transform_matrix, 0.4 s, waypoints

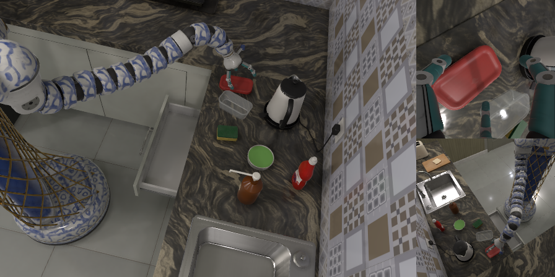R 1042 -276 963, 37 -37 -85, -31 -91 26, 128, tips 0 -73 146, 62 36 147, -62 36 147. Camera 174 -1107 2254, 35 40 -85, 84 -54 9
matrix: 0.874 -0.311 0.374 1.042 -0.165 -0.913 -0.373 -0.276 0.457 0.265 -0.849 0.963; gripper: 0.128; thumb: 0.000 -0.073 0.146; index: 0.062 0.036 0.147; middle: -0.062 0.036 0.147

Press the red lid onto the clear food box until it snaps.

matrix: 0.874 -0.312 0.374 1.047 -0.166 -0.913 -0.373 -0.284 0.458 0.264 -0.849 0.926; middle: -0.063 0.036 0.147
